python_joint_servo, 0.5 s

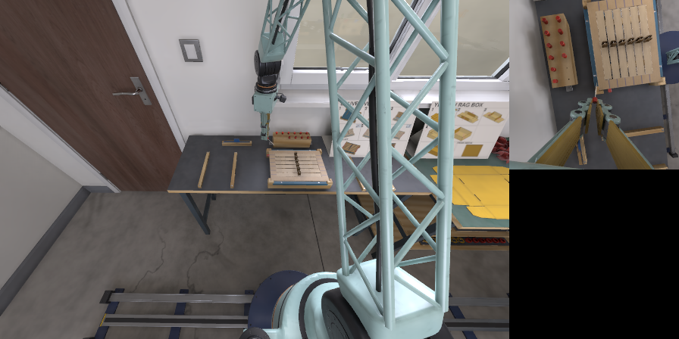R joints -12 36 103 -2 41 120, 768 156 138, -1 -2 -100, -96 29 0, 11. Torso joints 13. Base. Head 0 50. Camera 57 210 707, 64 0 -77, 0 -100 0
arm.servo_j([-0.216, 0.636, 1.806, -0.027, 0.715, 2.100])
arm.gripper.move(0.011)
torso.move(0.013)
base.move(0.000, 0.000, 0.000)
head.move(0.000, 0.877)

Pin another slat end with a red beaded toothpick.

arm.servo_j([-0.502, 0.768, 1.750, -0.522, 1.005, 2.543])
arm.gripper.move(0.000)
